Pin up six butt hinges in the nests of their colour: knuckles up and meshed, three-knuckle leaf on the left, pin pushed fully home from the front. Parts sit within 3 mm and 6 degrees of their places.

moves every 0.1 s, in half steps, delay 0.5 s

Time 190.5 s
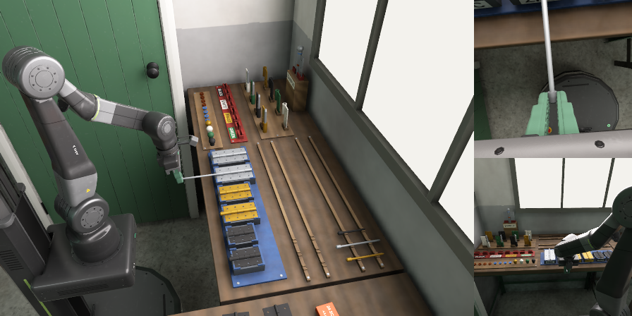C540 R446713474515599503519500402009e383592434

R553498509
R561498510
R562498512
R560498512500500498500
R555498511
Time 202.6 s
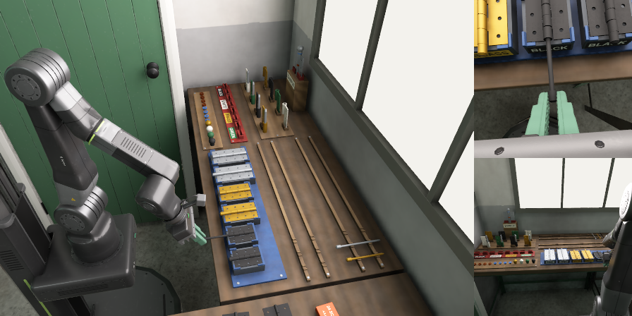C540 R472714411544589509520500402009e388592429

R529500507
R525498506
R519500504
R514500503
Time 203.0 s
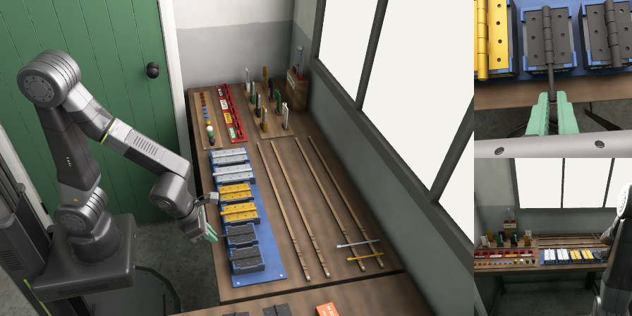C540 R479713412544590509520500402009e394593429

hold
hold
R500500500500500500500
hold
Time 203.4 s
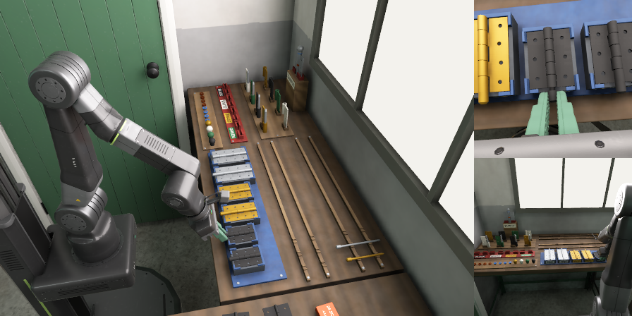C540 R487713414544589509520500402009e400594429

hold
hold
hold
hold
hold
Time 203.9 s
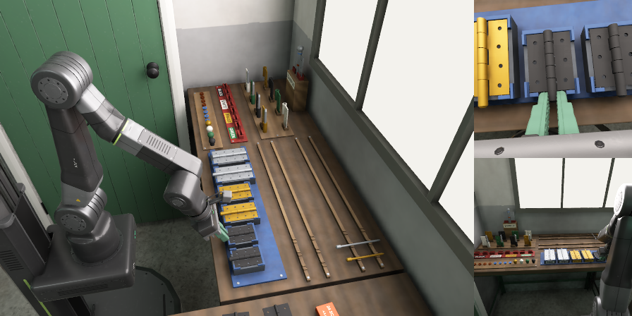C540 R488714414543590509520500402009e401594429

hold
R500500500500500500510
R500500500500500500506
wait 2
R500496500
R502482500500500498500
R510466499
R542452498
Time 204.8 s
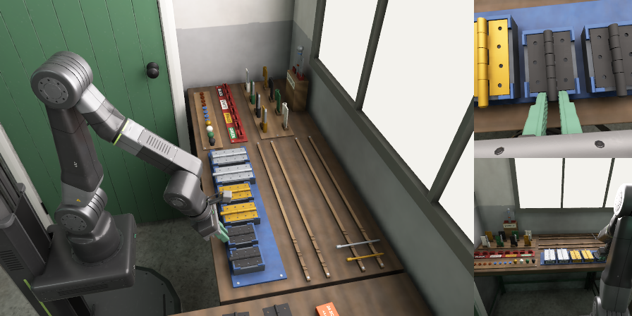C540 R488714414543590509520501402013e401594429

R572466495
R608486493
R628496493
R634500493
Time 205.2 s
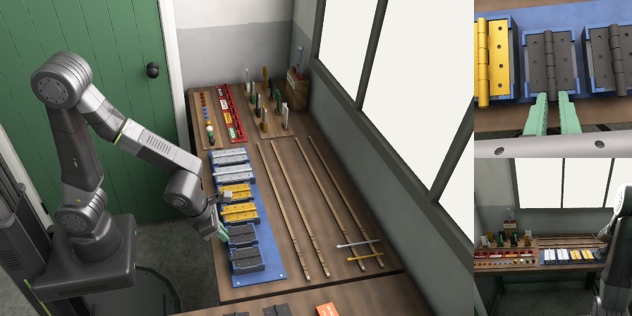C540 R488712414543590509520501402015e400594429

R634500493
R632498493
R632498493
R634498493
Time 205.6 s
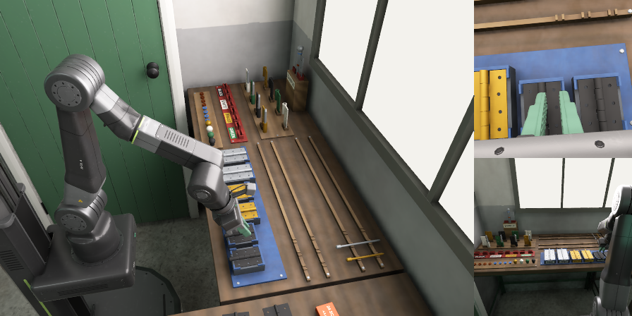C540 R503706413544589509520500402015e408595428

R630500493
R614506493
R590512495500502498500
R550522497
